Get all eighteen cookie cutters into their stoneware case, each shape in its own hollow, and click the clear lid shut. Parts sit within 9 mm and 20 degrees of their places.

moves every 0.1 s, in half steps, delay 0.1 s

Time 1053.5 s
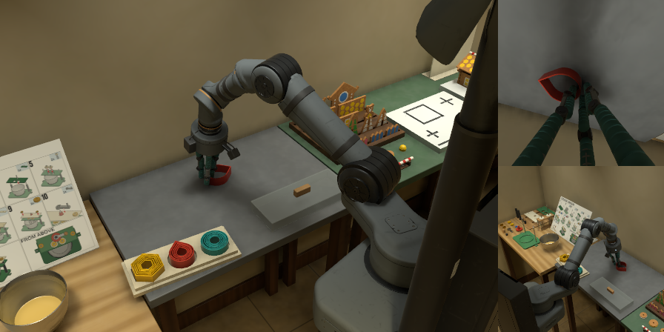C538 R466730538487598517509519402019e516628493

R502466498498502500507
R504474501496514499500
R505486505492528500519
R508494508487546501500
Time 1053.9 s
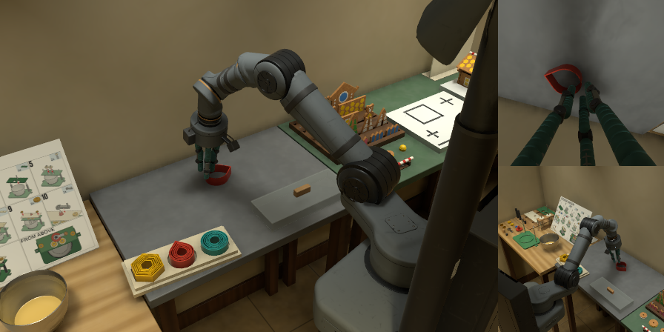C538 R466724538488598517505518402026e516626492

R512496511485558503524
R514496511485562501500
R512498509486564499522
R512500509488564499500
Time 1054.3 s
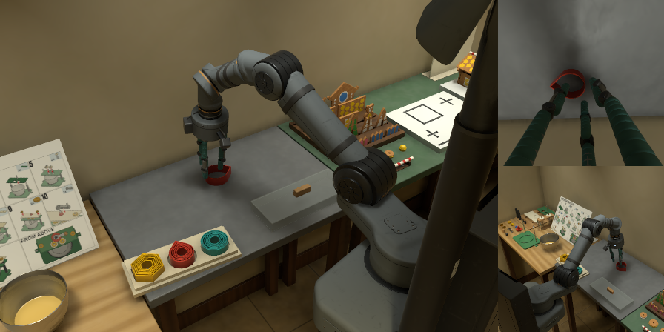C538 R469723540492599511466507406053e515628495

R512500511488564497519
R513500513489564495500
R512504511491562496500
R508506508493550496500
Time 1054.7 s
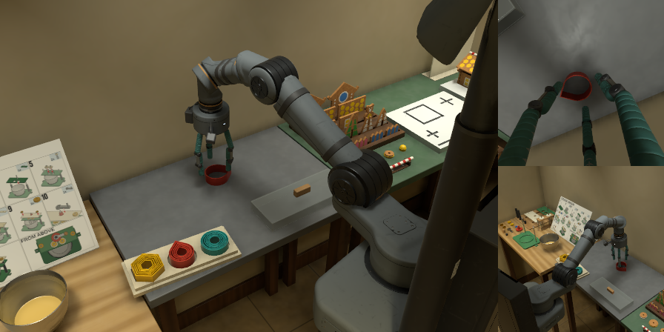C538 R472723543498600503422500437077e513635499

R507506506495536497500
R503506503498518498500
hold
R500500500500500500500
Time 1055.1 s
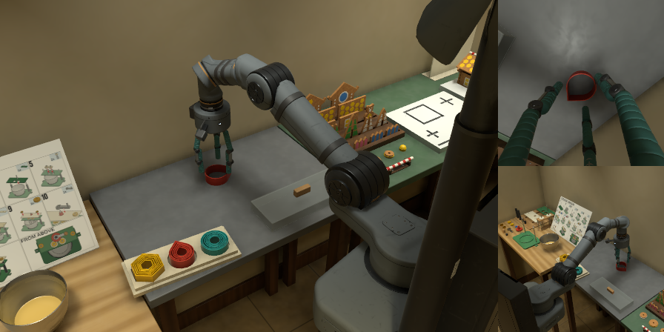C538 R473724544500600500410500456077e512637501

hold
R502500500
hold
hold
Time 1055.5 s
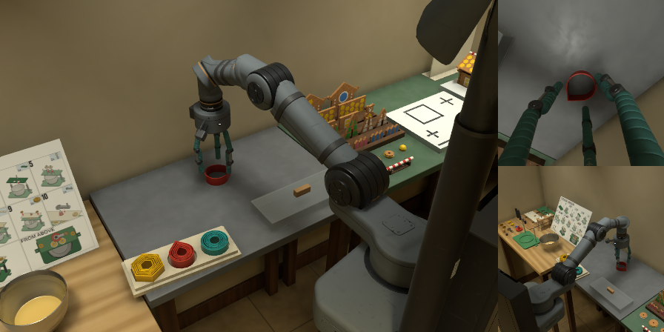C538 R473724544500600500410500456077e512637501

R498502500500502500500
R498504502500506500500
R498508502500510500500
R500508502500512500500
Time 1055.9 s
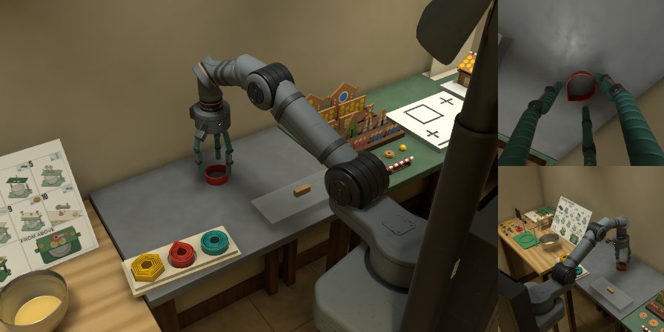C538 R473725544500600500409500459077e512638501

R500510500
R500514500
R500520500
R500522500
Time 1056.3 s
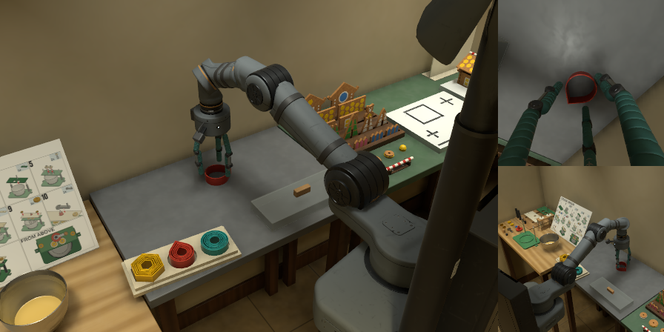C538 R473727544500600500407500463077e511639501

R500518500
R500512500500502500489
R500506500
R500502500500500500500
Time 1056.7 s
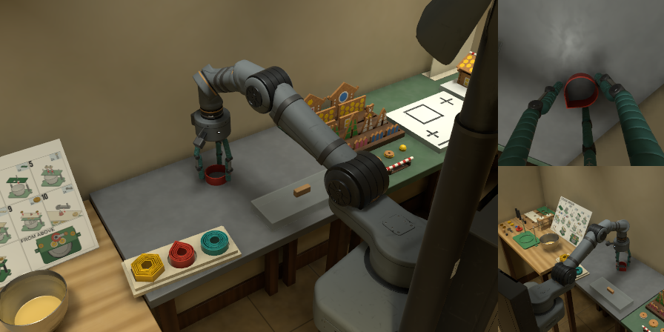C538 R473731544500600500407500463076e511640502

hold
R500498500
R500488500
R500474500
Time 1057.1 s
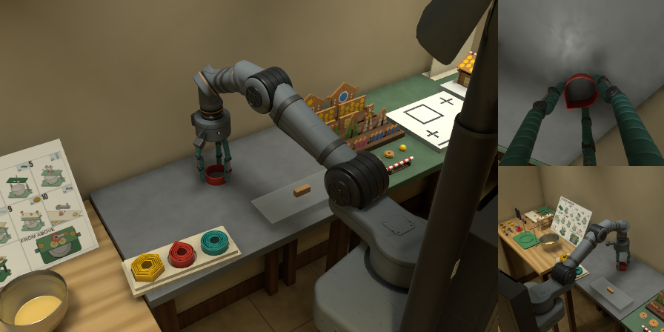C538 R473731544500600500407500463068e511640502

R498460500
R497452493500496500500
R494458470500484500500
R490470436500468500500
